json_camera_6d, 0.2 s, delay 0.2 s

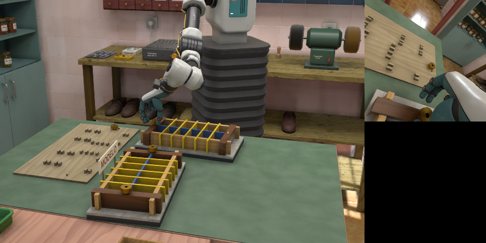R -110 -3 1656, 0 94 34, -84 -18 50, 37, tips 15 21 125, 24 73 126, 6 73 125, -10 40 66, -22 39 60. Base. Camera 640, 0 -94 -34
{"arm": {"position": [-0.110, -0.003, 1.656], "rotation": [-0.536, 0.286, -0.795, -0.845, -0.181, 0.504], "gripper": 0.037, "thumb": [0.015, 0.021, 0.125], "index": [0.024, 0.073, 0.126], "middle": [0.006, 0.073, 0.125], "ring": [-0.010, 0.040, 0.066], "little": [-0.022, 0.039, 0.060]}, "base": [0.000, 0.000, 0.000]}

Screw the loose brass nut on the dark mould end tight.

{"arm": {"position": [-0.107, -0.004, 1.657], "rotation": [-0.283, 0.328, -0.901, -0.959, -0.096, 0.267], "gripper": 0.037, "thumb": [0.015, 0.021, 0.125], "index": [0.024, 0.073, 0.125], "middle": [0.006, 0.073, 0.125], "ring": [-0.010, 0.040, 0.066], "little": [-0.021, 0.039, 0.059]}, "base": [0.000, 0.000, 0.000]}
